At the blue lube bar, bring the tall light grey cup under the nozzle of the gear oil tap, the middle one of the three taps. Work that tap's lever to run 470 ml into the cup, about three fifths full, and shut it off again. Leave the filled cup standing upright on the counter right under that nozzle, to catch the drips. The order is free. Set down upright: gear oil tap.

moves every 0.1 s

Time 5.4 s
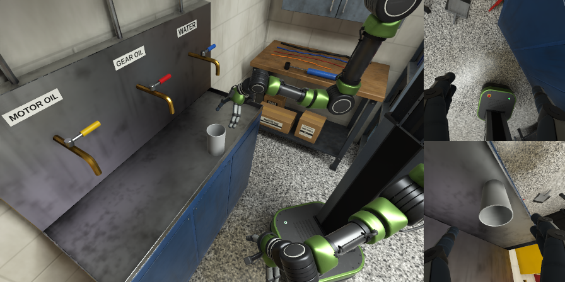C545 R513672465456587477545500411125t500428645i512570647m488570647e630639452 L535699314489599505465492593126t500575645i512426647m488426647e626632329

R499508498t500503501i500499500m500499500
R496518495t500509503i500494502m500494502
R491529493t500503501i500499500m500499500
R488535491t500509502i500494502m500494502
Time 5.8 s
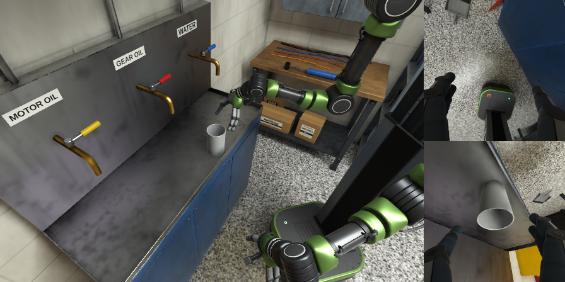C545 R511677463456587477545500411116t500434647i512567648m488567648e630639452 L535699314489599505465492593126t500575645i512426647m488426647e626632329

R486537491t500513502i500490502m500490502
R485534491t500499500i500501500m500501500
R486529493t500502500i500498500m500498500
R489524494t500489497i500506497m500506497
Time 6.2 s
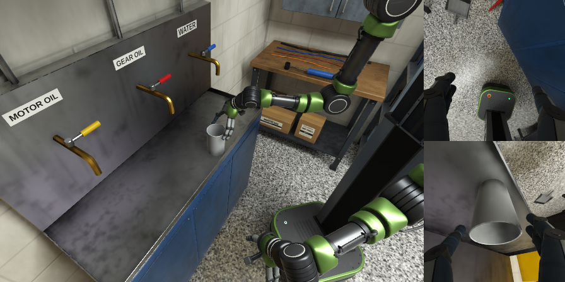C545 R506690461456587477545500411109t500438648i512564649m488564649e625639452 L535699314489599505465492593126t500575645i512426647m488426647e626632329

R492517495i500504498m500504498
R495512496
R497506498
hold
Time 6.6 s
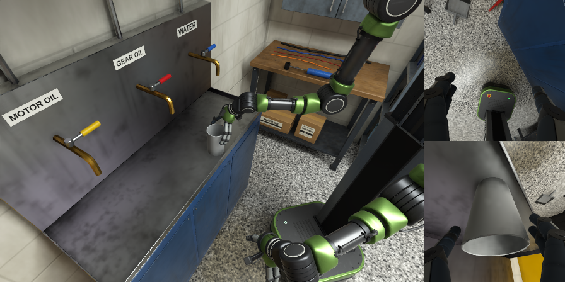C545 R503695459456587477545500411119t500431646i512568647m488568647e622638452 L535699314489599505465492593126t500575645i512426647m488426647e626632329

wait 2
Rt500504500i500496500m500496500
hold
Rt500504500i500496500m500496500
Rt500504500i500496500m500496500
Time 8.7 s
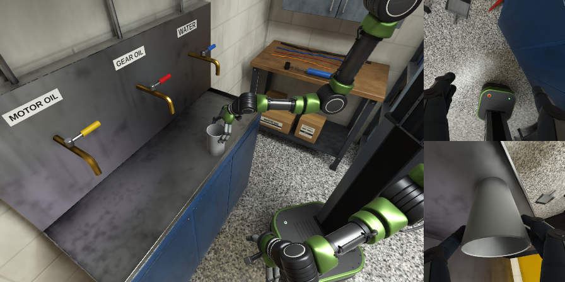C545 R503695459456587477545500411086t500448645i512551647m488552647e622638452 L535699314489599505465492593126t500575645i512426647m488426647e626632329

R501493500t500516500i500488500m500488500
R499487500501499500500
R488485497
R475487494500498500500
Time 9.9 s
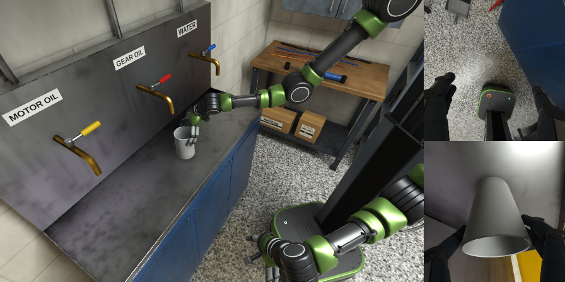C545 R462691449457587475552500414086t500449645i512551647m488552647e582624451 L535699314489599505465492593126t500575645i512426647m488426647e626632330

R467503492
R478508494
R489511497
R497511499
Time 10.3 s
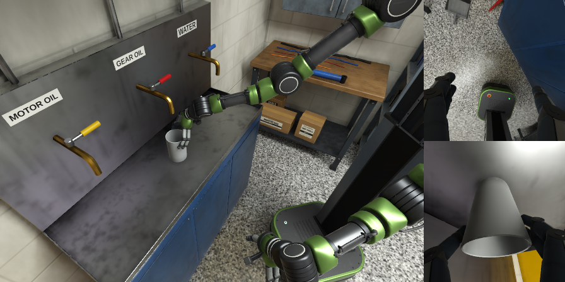C545 R454694447457587474552500415086t500449645i512551647m488552647e569613450 L535699314489599505465492593126t500575645i512426647m488426647e626632330

hold
R503502500
hold
hold
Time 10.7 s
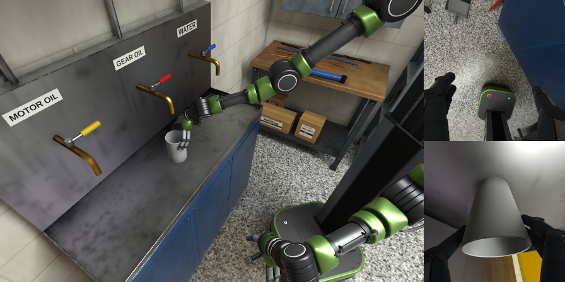C545 R454695447457586474552500415086t500448645i512551646m488551646e566610450 L535699314489599505465492593126t500575645i512426647m488426647e626632330

hold
R502498500500500500500
hold
hold
hold
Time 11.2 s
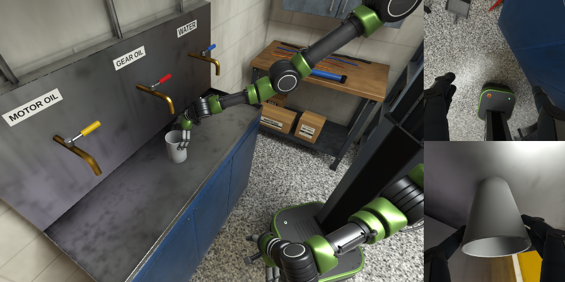C545 R454695447457586474552500415085t500448645i512551646m488551646e567611450 L535699314489599505465492593126t500575645i512426647m488426647e626632329

R502499500t500509500i500493500m500493500
Rt500502500i500499500m500499500
Rt500499500i500501500m500501500
Rt500497500i500502500m500502500
Rt500497500i500504500m500504500
Rt500494500i500506500m500506500
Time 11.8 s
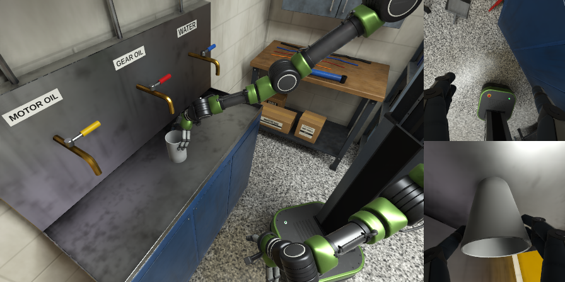C545 R454695447457586474552500415091t500445645i512553646m488554646e566610450 L535699314489599505465492593126t500575645i512426647m488426647e626632329

Rt500486500i500514500m500514500
hold
hold
hold
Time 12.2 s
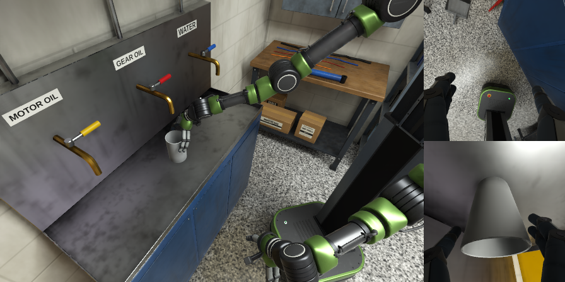C545 R454695447457586474552500415118t500432645i512567647m488567647e566610450 L535699314489599505465492593126t500575645i512426647m488426647e626632330

hold
hold
R504495502
R508487505
R514477508
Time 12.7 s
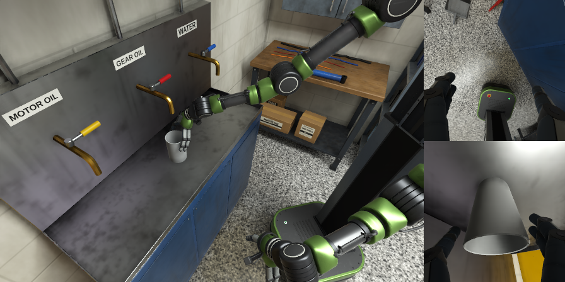C545 R455693448457586474552500415119t500431645i512567646m488567646e568613450 L535699314489599505465492593126t500575645i512426647m488426647e626632330

R519467510
R522461511
R522460511
R518466510500499499500
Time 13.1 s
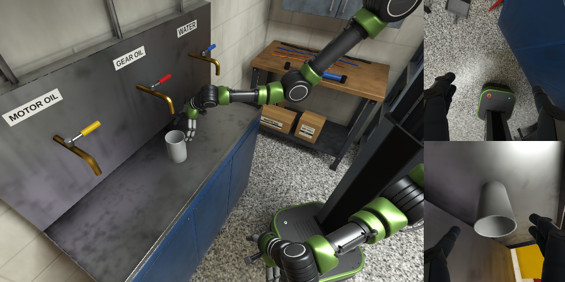C545 R462681452457586474552501415119t500431645i512567646m488567646e581623451 L535699314489599505465492593126t500575645i512426647m488426647e626632330

R511478506
hold
R502497501500500500500
hold
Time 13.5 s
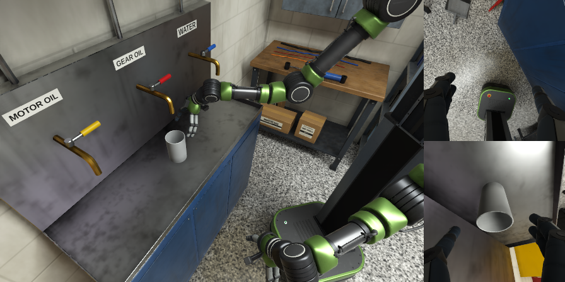C545 R464677453458587474553500415119t500431645i512567646m488567646e583624452 L535699314489599505465492593126t500575645i512426647m488426647e626632329

hold
R500489502502499501500t500503500i500497500m500497500
R498477503504497502500t500511500i500489500m500489500
R498462504507495501500t500512500i500488500m500488500
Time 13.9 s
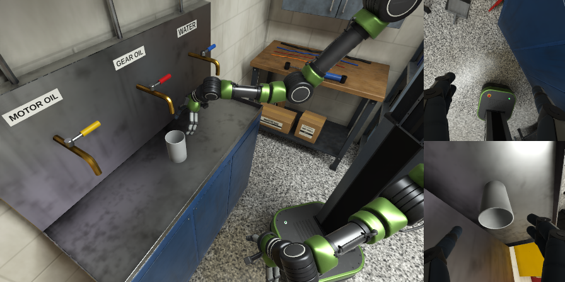C545 R463673454457587475554503416106t500438646i512561647m488561647e584625452 L535699314489599505465492593126t500575645i512426647m488426647e626632329

R499451504508494499500t500512500i500488500m500488500
R503440504509494497500t500512500i500488500m500488500
R507432504509494496500t500512500i500488500m500488500
R511426505510494498500t500512500i500488500m500488500
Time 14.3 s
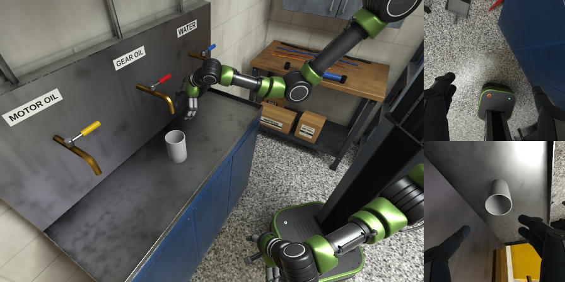C545 R464652455461590482560510421078t500452646i512547647m488547647e581623452 L535699314489599505465492593126t500575645i512426647m488426647e626632329

R512423508511494502500t500512500i500488500m500488500
R510425516512493507500t500512500i500488500m500488500
R504428525513492512500t500504500i500498500m500497500
R492438536511489514500t500504500i500496500m500496500
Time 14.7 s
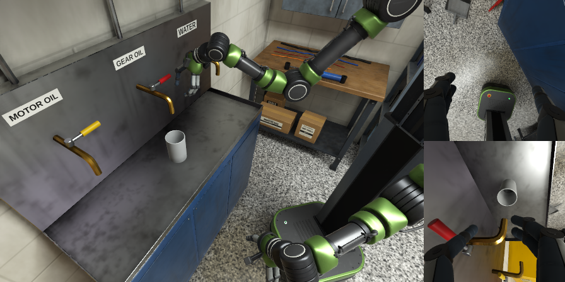C545 R466627461454589491565527429057t500463646i512537647m488537647e580622452 L535699314489599505465492593126t500575645i512426647m488426647e626632329

R480450544509486512500t500503500i500497500m500497500
R471467547504483507500t500505500i500495500m500495500
R467482544500482501500i500495500m500495500
R469500531497485498500t500505499
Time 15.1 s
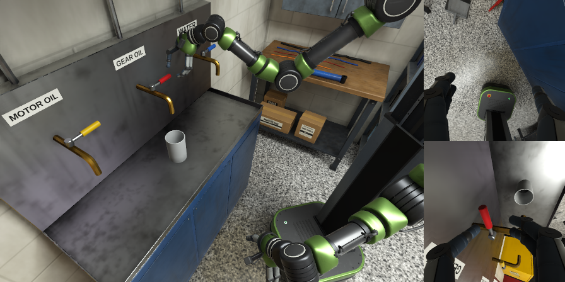C545 R456617476451586486576534444049t500467646i512533647m488533647e574617461 L535699314489599505465492593126t500575645i512426647m488426647e626632329

R473515517497490498500t500501500
R479523504498495499500
R485524497
R490519495
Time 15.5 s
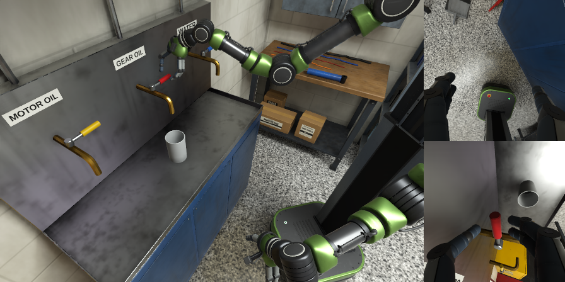C545 R448624479454586481580531449047t500468646i512531647m488531647e569612465 L535699314489599505465492593126t500575645i512426647m488426647e626632329

R494514495
R497508497
hold
hold
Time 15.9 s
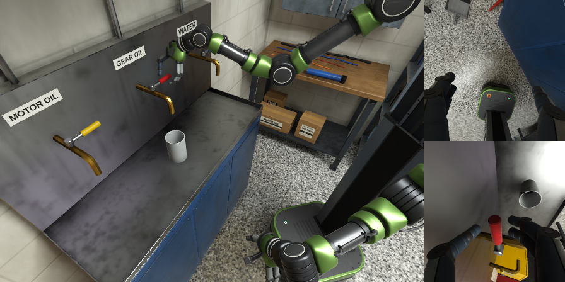C545 R447627478453586481580532449047t500468646i512531647m488531647e568611464 L535699314489599505465492593126t500575645i512426647m488426647e626632330

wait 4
R502498499
hold
hold
hold
Rt500505500i500495500m500495500
hold
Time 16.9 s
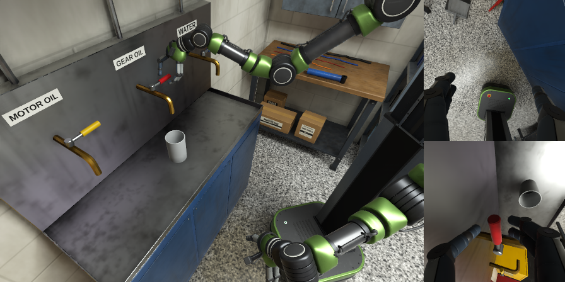C545 R447627477453586481580532449045t500468646i512531647m488531647e568611464 L535699314489599505465492593126t500575645i512426647m488426647e626632329

Rt500505500i500495500m500495500
Rt500505500i500495500m500495500
Rt500505500i500495500m500495500
Rt500505500i500495500m500495500
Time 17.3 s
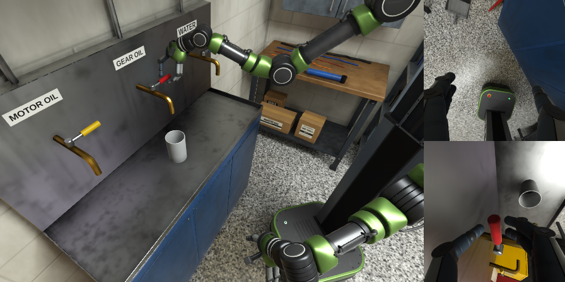C545 R447627477453586481580532449033t500475646i512524647m488525647e568611464 L535699314489599505465492593126t500575645i512426647m488426647e626632329

Rt500505500i500495500m500495500
Rt500505500i500495500m500495500
Rt500505500i500495500m500495500
Rt500505500i500495500m500495500
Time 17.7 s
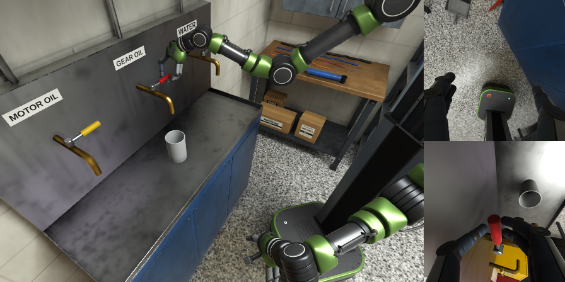C545 R447627477453586481580532449021t500481646i512519647m488519647e568611464 L535699314489599505465492593126t500575645i512426647m488426647e626632329

Rt500505500i500495500m500495500
Rt500505500i500495500m500500499
Rt500501500i500499500m500499500
Rt500509496i500493497m500491497
Rt500518491i500486494m500483494
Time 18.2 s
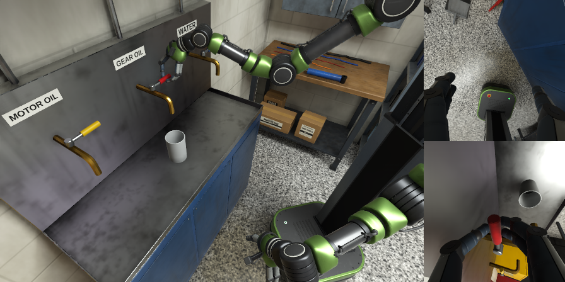C545 R447627477453586481580532449015t500484646i512516647m488518647e568611464 L535699314489599505465492593126t500575645i512426647m488426647e626632329

Rt500524487i500480491m500478491
R506499496500507500500
R514498489500519499500
R521498481500531499500
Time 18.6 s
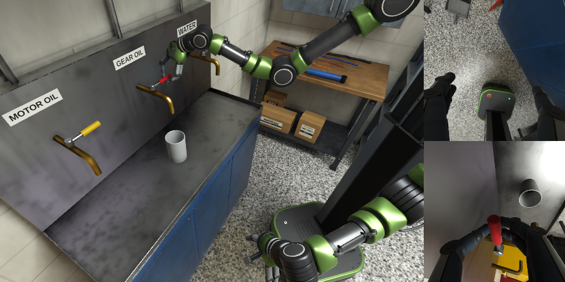C545 R448627477453587484576531443012t500486644i512515646m488517646e569613462 L535699314489599505465492593126t500575645i512426647m488426647e626632330

R523498475501538500500
R521498472501540501500
R518498470501541501500
R514498469501541501500
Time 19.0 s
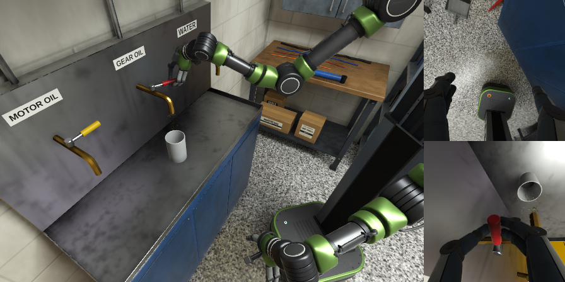C545 R455627469451587506544531415012t500486644i512515646m488516646e571615451 L535699314489599505465492593126t500575645i512426647m488426647e626632330

R510498468501541500500
R506498467500541500500
R502498466500541500500
R500498471501533500500
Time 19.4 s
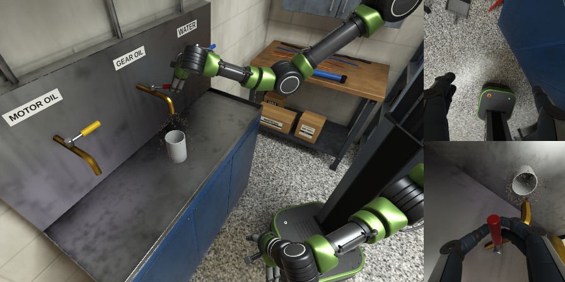C545 R457627459459587528500531405012t500486644i512514646m488516646e563606440 L535698314489599505465492593126t500575645i512426647m488426647e626632330

R499497482501521500500
hold
R501497498
hold
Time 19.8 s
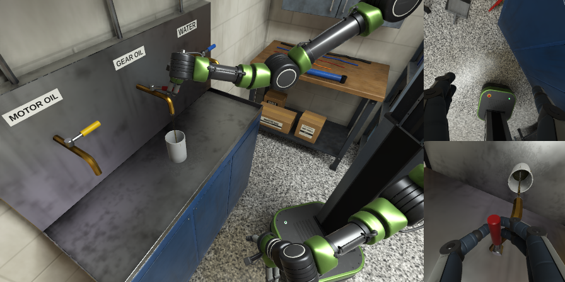C545 R457627454465587536482532407012t500486644i512514646m488516646e558598436 L535699314489599505465492593126t500575645i512426647m488426647e626632329

hold
hold
hold
hold
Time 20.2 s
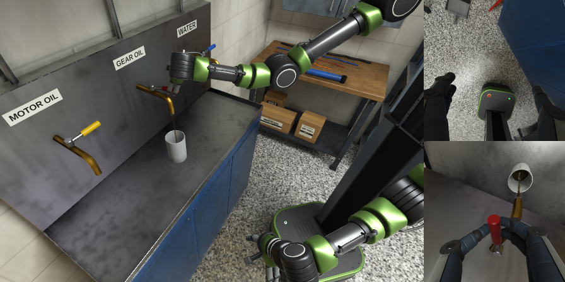C545 R457627454465587536482532407012t500486644i512514646m488516646e558598436 L535699314489599505465492593126t500575645i512426647m488426647e626632329

hold
hold
hold
hold
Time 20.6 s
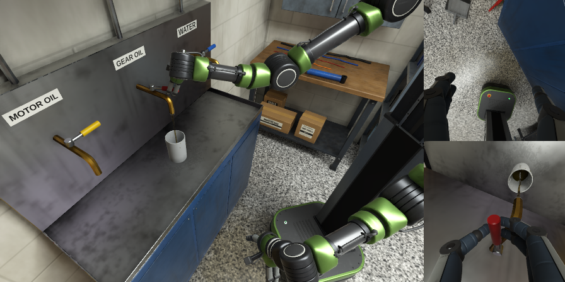C545 R457627454465587536482532407012t500486644i512515646m488516646e558598436 L535699314489599505465492593126t500575645i512426647m488426647e626632330

hold
hold
hold
hold
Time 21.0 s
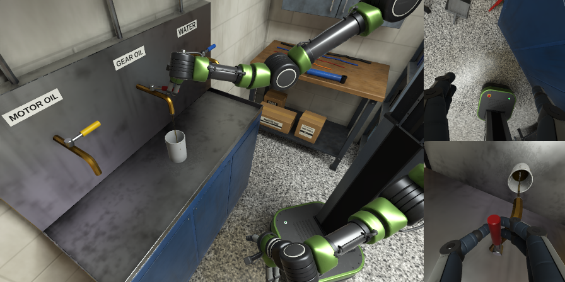C545 R457627454465587536482532407012t500486644i512515646m488516646e558598436 L535699314489599505465492593126t500575645i512426647m488426647e626632330

hold
hold
hold
hold
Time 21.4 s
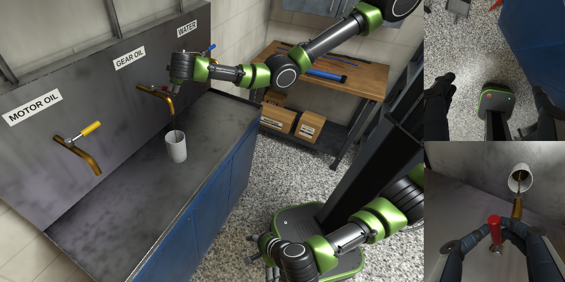C545 R457627454465587536482532407012t500486644i512515646m488516646e558598436 L535699314489599505465492593126t500575645i512426647m488426647e626632330

hold
hold
hold
hold
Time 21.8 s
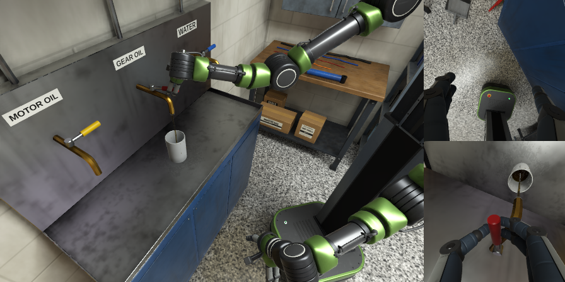C545 R457627454465587536482532407012t500486644i512515646m488516646e558598436 L535699314489599505465492593126t500575645i512426647m488426647e626632330

hold
hold
hold
hold
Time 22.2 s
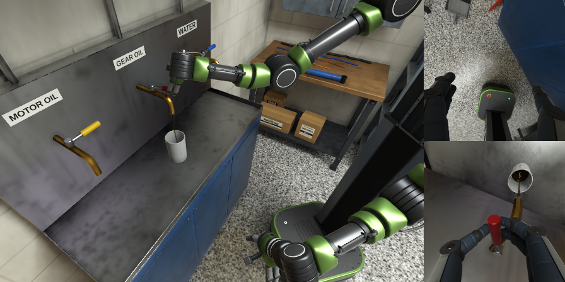C545 R457627454465587536482531407012t500486644i512515646m488516646e558598436 L535699314489599505465492593126t500575645i512426647m488426647e626632330

hold
hold
hold
hold
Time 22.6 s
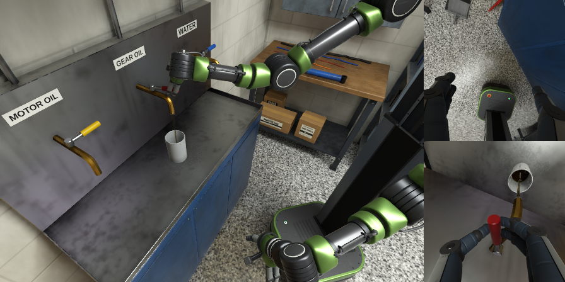C545 R457627454465587536482531407012t500486644i512515646m488516646e558598436 L535699314489599505465492593126t500575645i512426647m488426647e626632330

hold
hold
hold
hold
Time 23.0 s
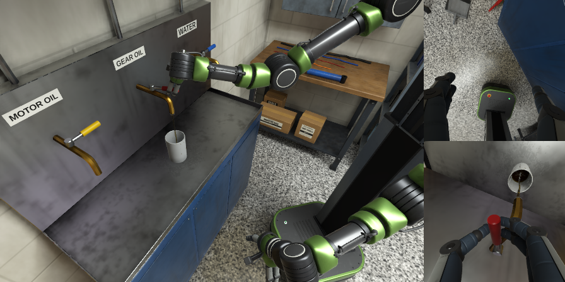C545 R457627454465587536482531407012t500486644i512515646m488516646e558598436 L535699314489599505465492593126t500575645i512426647m488426647e626632330

hold
hold
hold
hold
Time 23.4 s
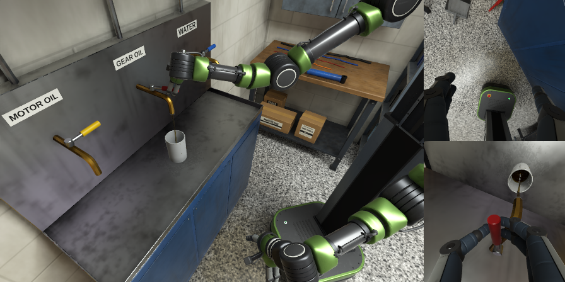C545 R457627454465587536482531407012t500486644i512515646m488516646e558598436 L535699314489599505465492593126t500575645i512426647m488426647e626632330

hold
hold
hold
hold
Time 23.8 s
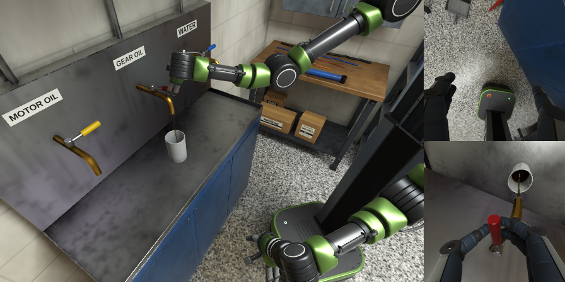C545 R457627454465587536482531407012t500486644i512515646m488516646e558598436 L535699314489599505465492593126t500575645i512426647m488426647e626632330

hold
hold
hold
Rt500522489i500481491
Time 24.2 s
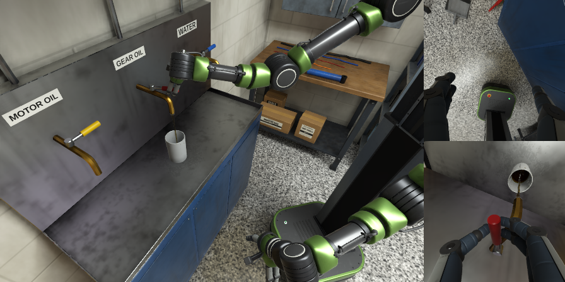C545 R457627454465587536482531407012t500486644i512515646m488516646e558598436 L535699314489599505465492593126t500575645i512426647m488426647e626632330

hold
hold
hold
hold
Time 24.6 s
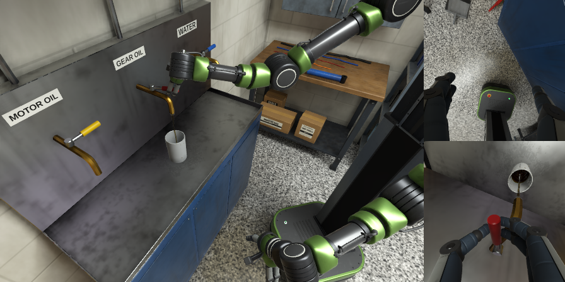C545 R457627454465587536482532407012t500486644i512515646m488516646e558598436 L535699314489599505465492593126t500575645i512426647m488426647e626632330

hold
hold
hold
hold
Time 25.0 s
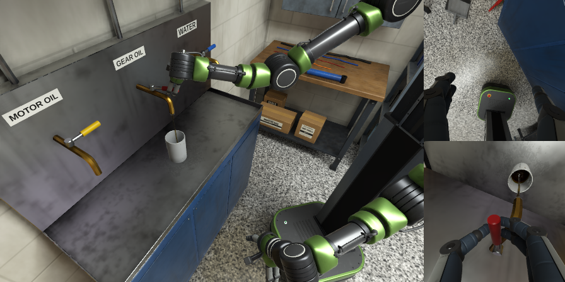C545 R457627454465587536482532407012t500486644i512515646m488516646e558598436 L535699314489599505465492593126t500575645i512426647m488426647e626632330

hold
hold
hold
hold
